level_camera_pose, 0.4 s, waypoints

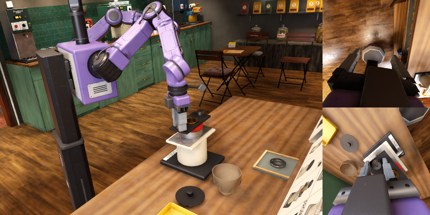R 33 431 874, 0 100 0, -35 0 94, 37. L 53 380 1591, 0 100 0, 52 0 -85, 94. Base. Camera 633, -3 38 93, 100 8 0
R508608469500600500465500594037 L513595648500600500552500415094 B500500500

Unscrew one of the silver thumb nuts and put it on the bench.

R508608469500600500538500592037
